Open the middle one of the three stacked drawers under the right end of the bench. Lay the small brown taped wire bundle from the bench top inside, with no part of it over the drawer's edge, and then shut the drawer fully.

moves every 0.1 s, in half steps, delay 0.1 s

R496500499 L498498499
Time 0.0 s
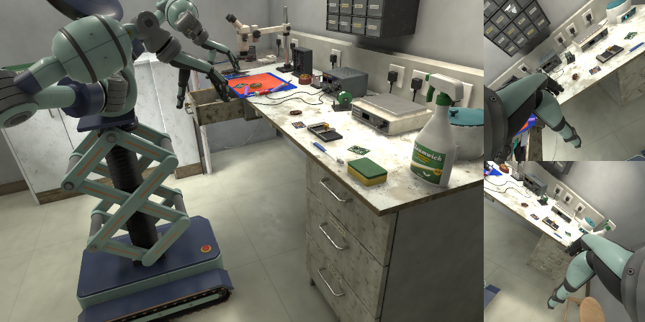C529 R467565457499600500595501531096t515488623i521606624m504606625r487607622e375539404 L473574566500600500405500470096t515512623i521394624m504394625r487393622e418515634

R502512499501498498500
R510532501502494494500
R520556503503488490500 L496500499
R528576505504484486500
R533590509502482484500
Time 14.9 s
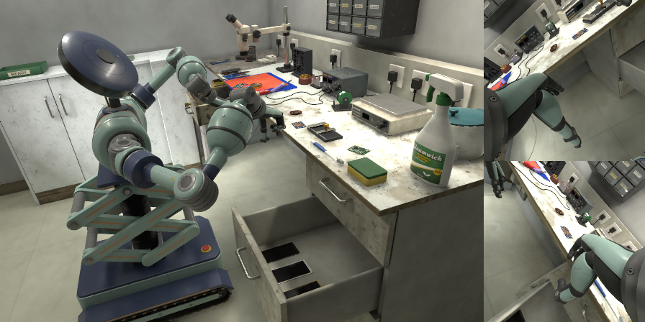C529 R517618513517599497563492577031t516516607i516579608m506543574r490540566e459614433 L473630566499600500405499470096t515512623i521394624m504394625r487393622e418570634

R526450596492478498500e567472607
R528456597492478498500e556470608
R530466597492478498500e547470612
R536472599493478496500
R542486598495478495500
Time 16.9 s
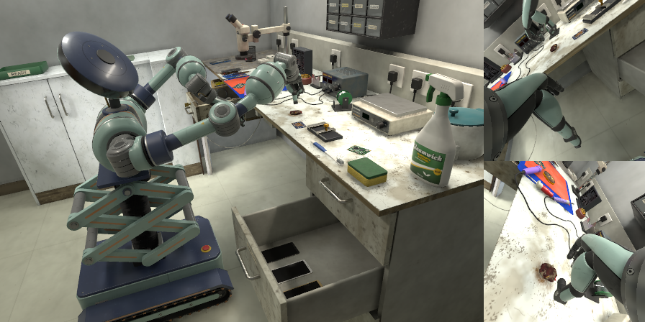C529 R546617575525597494520500598031t516516607i516579608m506543575r490540566e473599505 L473629566500600500405499470096t515512623i521394624m504394625r487393622e418570634

R498552501
R496546501
R496538501
R494530498e500518506
R494524498e498510506
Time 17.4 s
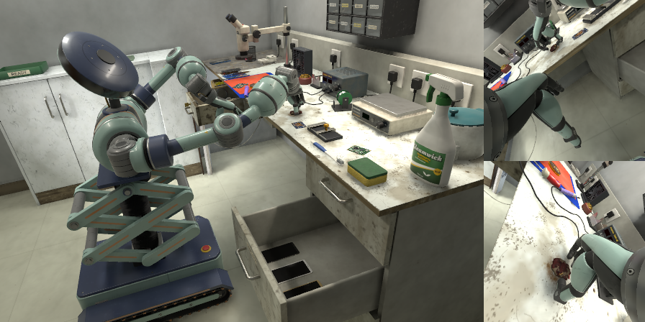C529 R547628576525597495520500598031t516516607i516579608m506543575r490540566e475607502 L473629566499600500405499470096t515512623i521394624m504394625r487393622e418570634

R495518497t500499501e498510514
Re497512520
Ri500499501
Rt501498501
R497516497t501501500i500497500
R497510497t502504499i501494500
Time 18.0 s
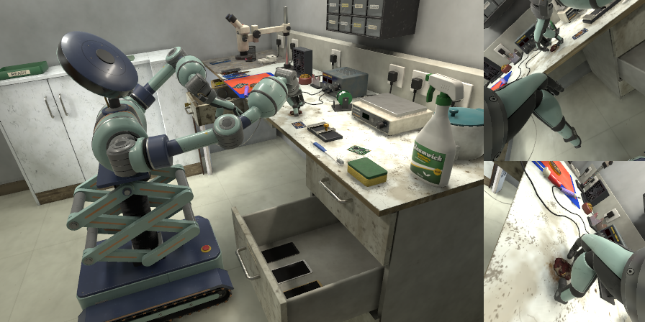C529 R546628576526596495520500598030t515516607i516579608m506543575r490540566e475607501 L473629566500600500405500470096t515512623i521394624m504394625r487393622e418570634

R497504497
Rt502505500
Ri500496501
Rt500503500i500496501
Ri500496501
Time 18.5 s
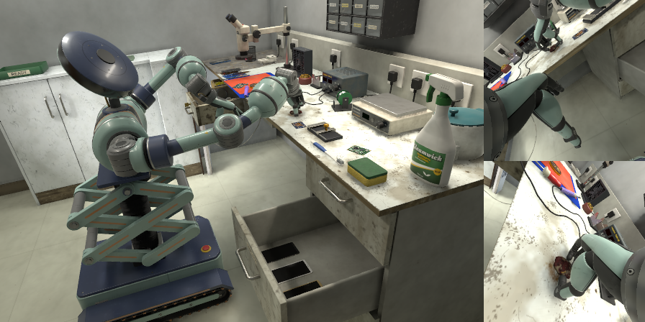C529 R547628576525597495520500598022t517522606i517573607m506543575r490540566e475606501 L473629566500600500405500470096t515512623i521394624m504394625r487393622e418570634

Ri501495501
Rt500502500
Rt500500499i500499500m500500499
Rt500503499i500498499m500500497r500500498
Rt501505498i501495498r500500497
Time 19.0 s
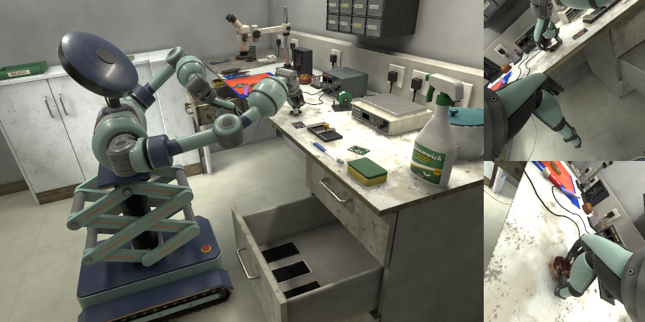C529 R547628576525597495520500598019t517523606i517570607m506544573r490540566e475607501 L473629566500600500405500470096t515512623i521394624m504394625r487393622e418570634

R495500497m500500497
R495492497t501506499i501494499m500500497r500500497
R495480497m500500497r500500497
R493468496t500506499m500500497
R489458495i501493498m500500497r500500497
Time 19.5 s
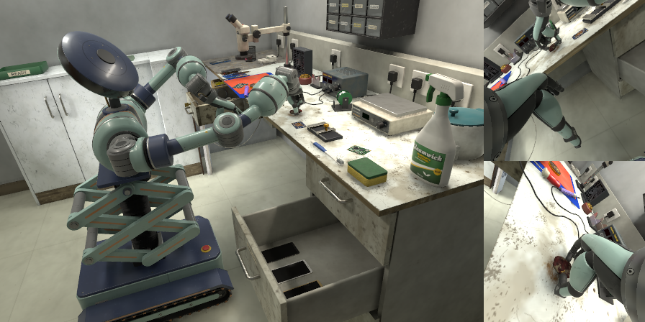C529 R547625576525597495520500598017t517524606i517569608m506544568r490540561e475604502 L473630566499600500405499470096t515512623i521394624m504394625r487393622e418570634

R480452490t500504499i501495498m500500497
R473444486t500502500i500497499m500500497r500501498
R473450485m500501499
R478462488r500501500
R485482494m500500501
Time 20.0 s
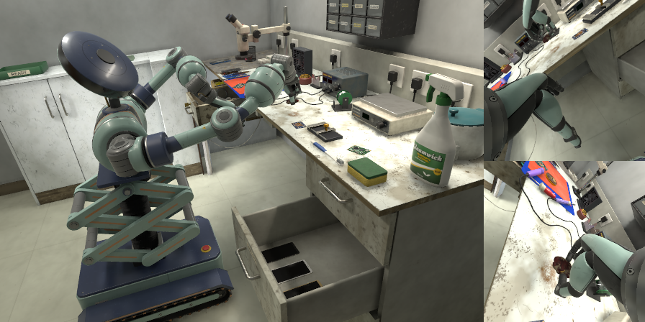C529 R542613573525597495520500598018t517524607i517569608m506544565r490541558e474599500 L473629566499600500405499470096t515512623i521394624m504394625r487393622e418570634

R492494498
hold
hold
R490498475501506498500
R485498448501514498500e510514449
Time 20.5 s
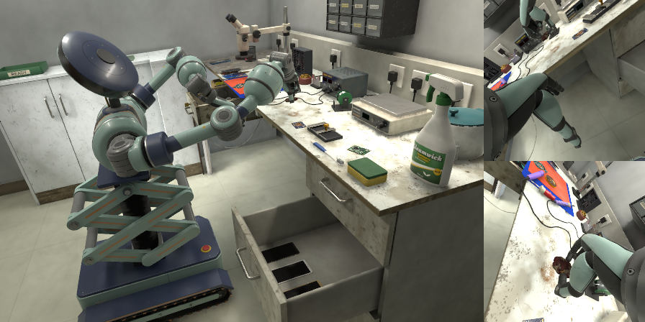C529 R542612572526596494521500598018t517524607i517569608m506544566r490542559e475599498 L473630566499600500405499470096t515512623i521394624m504394625r487393622e418570634

R480500418500522500500t500503499i501496499m500500501r500500501
R476498403501528502500t500504498i501495498
R475498394501532502500m500501499r500501499
R474498389500532500500t500505499i501494498m500501498r500501498
R474498389500532500500t500505499m500500497
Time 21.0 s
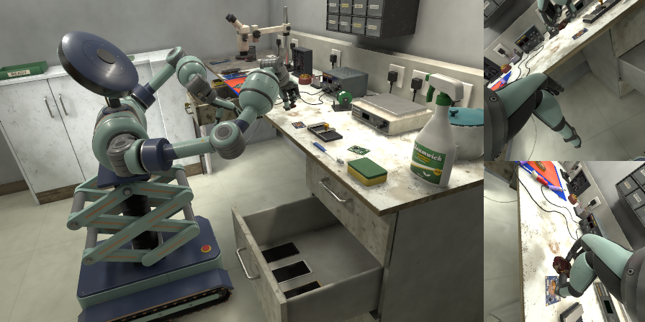C529 R536613547524596489545500589018t517524606i517569608m506545565r490542558e475604471 L473630566499600500405499470096t515512623i521394624m504394625r487393622e418570634

R474498389499532502500t500506498i501493497m500500498r500501498e480510418
R474500389499532502500
R474502389499532502500t500507498m500501499
R476508390499534502500i501492497
R479514391499536502500
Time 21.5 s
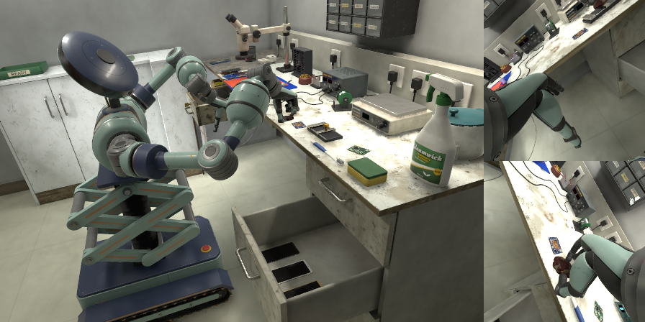C529 R530613518519597482569500572018t517524606i517569608m506545563r490543556e467607447 L473629566499600500405499470096t515512623i521394624m504394625r487393622e418570634

R481524392500538500500
R482530396500536500500
R484538398500538500500t500506499i501493497e461516444
R487544403499538502500t500505499i501494497
R489546408499538502500t500503499i501496498
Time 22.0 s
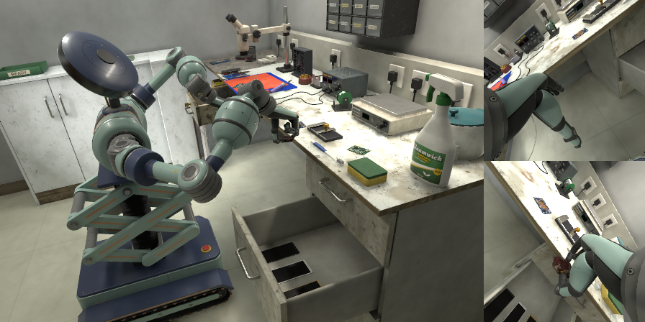C529 R526622490512597477590499545018t517524607i517569608m506545563r490543556e455611429 L473630566499600500405499470096t515512623i521394624m504394625r487393622e418570634

R489548410499538502500m500499502r500499501
R489552408498538499500m500499503r500499502
R489554410498538499500
R494564414500536500500
R498574423500534500500
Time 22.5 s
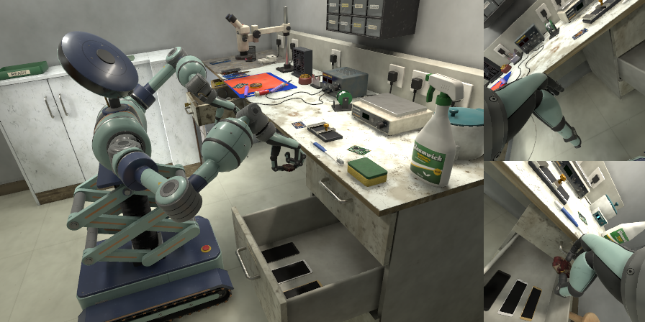C529 R523637467503597474599500512018t517524606i517569608m506544566r490542558e443616418 L473629566499600500405499470096t515512623i521394624m504394625r487393622e418570634

R501588434500532500500m500500501r500499501
R505596450500528500500
R510604463500522500500
R513608475500516500500
R515610481500514500500e517526513
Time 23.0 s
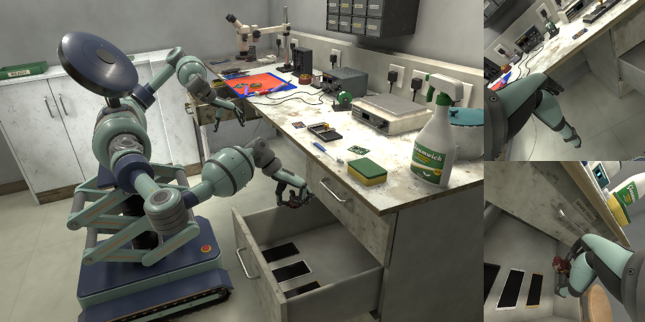C529 R525663454497596474599500489018t517524606i517569608m506544567r490541559e438621414 L473629566499600500405499470096t515512623i521394624m504394625r487393622e418570634

R516610486500514500500e526524519
R518608486501514498500i501494498
R522606487501514498500t500504499m500500499r500501499
R533602494500510500500t500505499i501493497m500500497r500501498
R545594504500508500500t500506499
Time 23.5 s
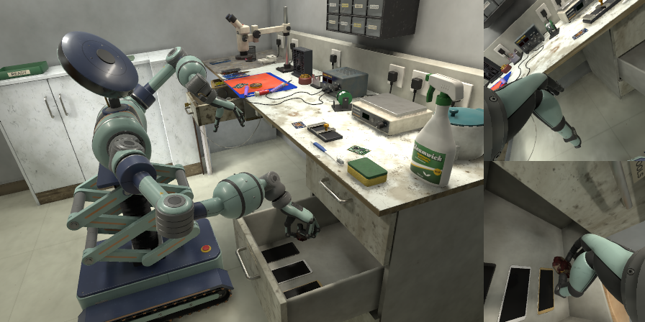C529 R531692451493596475597501477018t517524606i517569608m506544565r490542558e443628419 L473629566500600500405500470096t515512623i521394624m504394625r487393622e418570634

R559586512i501492497r500501498
R568578518501502498500m500501499
R575568522t500507498
R576564525
R572562525
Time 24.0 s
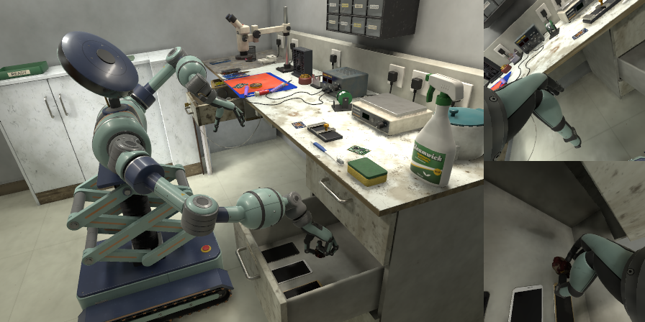C529 R549713455493597475597501474018t517524607i517569608m506545563r490543556e457640436 L473629566500600500405500470096t515512623i521394624m504394625r487393622e418570634

R560560522
R541556515
R525548509
R511538505
R503530503
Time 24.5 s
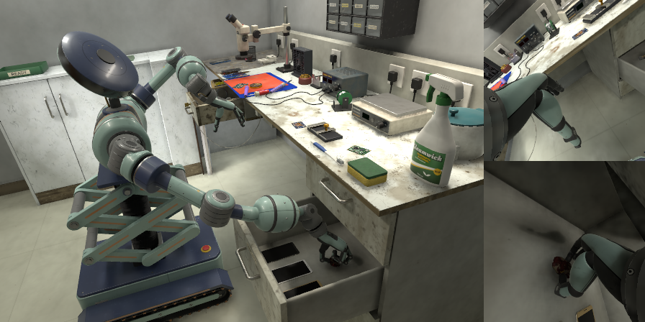C529 R559728459493597475597501475018t517524607i517569608m506545563r490543556e464649453 L473629566500600500405499470096t515512623i521394624m504394625r487393622e418570634

R499516502t500506498i501494497m500500499
Rt500504499i501496498
Ri501495498m500499501r500500501
Rt500505499
Rt501504499i501495499m500500501r500499500
Rt500501500i500498500m500501499r500500499
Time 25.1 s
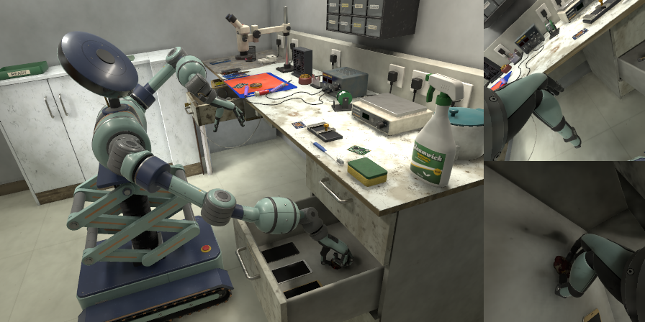C529 R560729459494597475597500475019t516524606i517570607m506545563r490543556e464650455 L473629566500600500405500470096t515512623i521394624m504394625r487393622e418570634

Rt500499500i500501500
hold
Rt500499500i500501500
Rt500498500i500501500
Rt500496501i500504501
Rt499492501i499508501m500499503r500499503
Rt499492502i499509502m500498507r500499505
Rt499493501i498509502m500498507r500499505
R492500500t501494501m500499507r500499505
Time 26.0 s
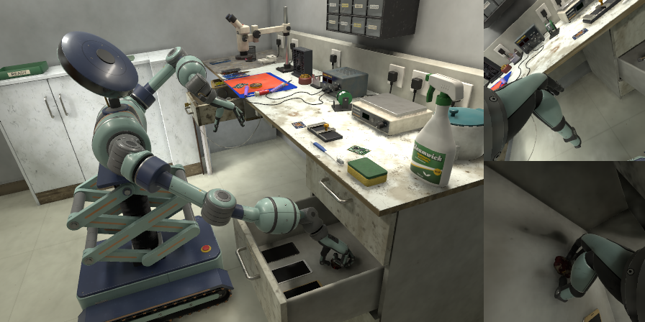C529 R560729459494597475597500475028t515518607i516577607m506544568r490542559e464650455 L473629566500600500405500470096t515512623i521394624m504394625r487393622e418570634

R490482499i499504501m500500505r500499505e507490506
R485458496t501498500i500501501r500499505
R470430490t501505499i501495499m500500501r500499502
R450422485t500508498i501491498m500500497r500500497
R431420478t500502500i500498500m500500501r500499500
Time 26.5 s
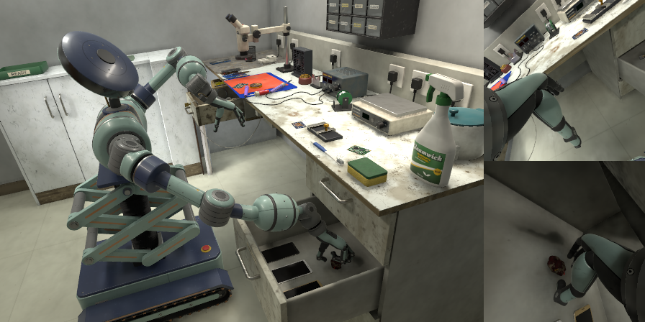C529 R556720458494597475597500475030t516516607i516578607m506543573r490541566e460642442 L473630566499600500405499470096t515512623i521394624m504394625r487393622e418570634

R418422474t500499500r500500501
R410422472
R412420472r500500501
R419414476504498501500
R429406479508496500500
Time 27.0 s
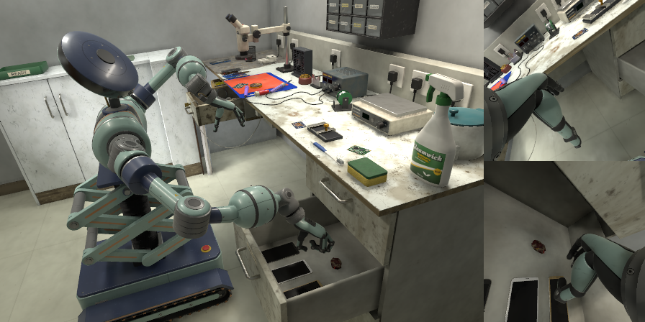C529 R535700451494597475597499475029t516517607i516578608m506543574r490540566e445631420 L473629566499600500405499470096t515512623i521394624m504394625r487393622e418570634

R437396481511494499500
R443394481513492499500
R437404473515492500500
R425420461515492500500
R411446447511494499500
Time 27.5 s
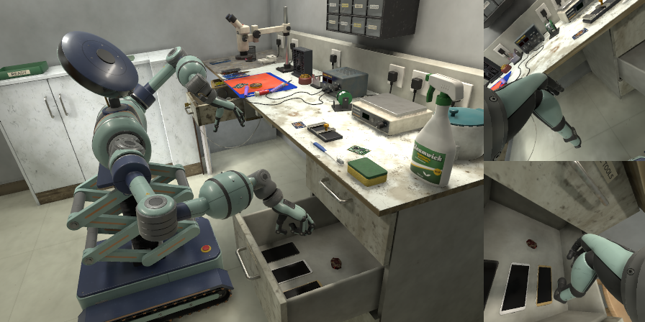C529 R519675446497599485598500481029t516517607i516578608m506543574r490540566e425617407 L473630566499600500405499470096t515512623i521394624m504394625r487393622e418570634

R404470439509494498500e396460464
R400486434506496500500e395460476
R402490434506496500500e394466484
R402494434e394464492
R404496435506498500500
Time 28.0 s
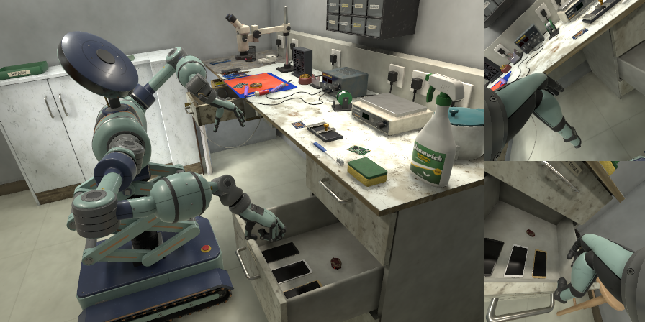C529 R495669430499600491599499485029t516517607i516578608m506543574r490540566e392605401 L473629566499600500405499470096t515512623i521394624m504394625r487393622e418569634

R408520434506496502500
R422540436506496500500
R448572447508494500500e474500503
R472596457508494500500e512520495
R498602470506496500500
